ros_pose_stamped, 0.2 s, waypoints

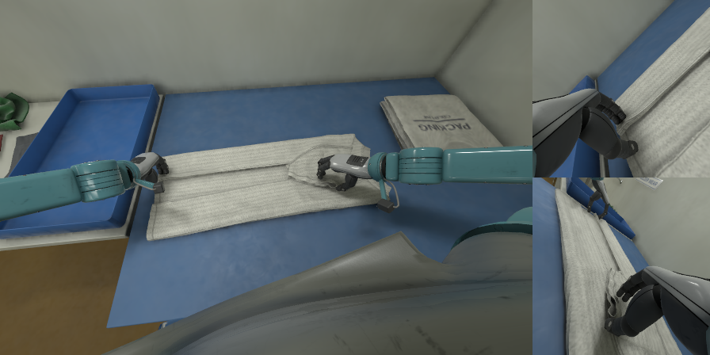R 356 -298 38, 13 7 -99, 85 50 15, 44, tips 15 17 124, 21 76 125, 4 77 125. L 534 158 27, 6 -1 -100, -97 22 -6, 44, tips 15 -17 124, 21 -76 126, 4 -76 125. Base. Head -20 58. Camera 140 -24 530, 50 -18 -85, -34 -94 0
right_pose: {position: {x: 0.3558, y: -0.2984, z: 0.0378}, orientation: {x: 0.495, y: 0.866, z: 0.063, w: 0.041}}
right_gripper: {position: 0.0441}
right_thumb: {thumb_x: 0.0150, thumb_y: 0.0173, thumb_z: 0.1243}
right_index: {index_x: 0.0210, index_y: 0.0761, index_z: 0.1253}
right_middle: {middle_x: 0.0042, middle_y: 0.0767, middle_z: 0.1251}
left_pose: {position: {x: 0.5340, y: 0.1584, z: 0.0270}, orientation: {x: -0.623, y: 0.781, z: -0.024, w: 0.019}}
left_gripper: {position: 0.0444}
left_thumb: {thumb_x: 0.0150, thumb_y: -0.0170, thumb_z: 0.1243}
left_index: {index_x: 0.0209, index_y: -0.0763, index_z: 0.1256}
left_middle: {middle_x: 0.0042, middle_y: -0.0764, middle_z: 0.1251}
base: {forward: 0.0000, left: 0.0000, turn_left: 0.000}
head: {pan: -0.348, tilt: 1.011}

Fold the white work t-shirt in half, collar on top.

right_pose: {position: {x: 0.3444, y: -0.2981, z: 0.0377}, orientation: {x: 0.450, y: 0.892, z: 0.040, w: 0.024}}
right_gripper: {position: 0.0440}
right_thumb: {thumb_x: 0.0151, thumb_y: 0.0169, thumb_z: 0.1248}
right_index: {index_x: 0.0210, index_y: 0.0762, index_z: 0.1250}
right_middle: {middle_x: 0.0038, middle_y: 0.0771, middle_z: 0.1255}
left_pose: {position: {x: 0.5219, y: 0.1618, z: 0.0270}, orientation: {x: -0.623, y: 0.782, z: -0.009, w: 0.009}}
left_gripper: {position: 0.0443}
left_thumb: {thumb_x: 0.0151, thumb_y: -0.0165, thumb_z: 0.1245}
left_index: {index_x: 0.0209, index_y: -0.0763, index_z: 0.1257}
left_middle: {middle_x: 0.0042, middle_y: -0.0762, middle_z: 0.1250}
base: {forward: 0.0000, left: -0.0001, turn_left: 0.000}
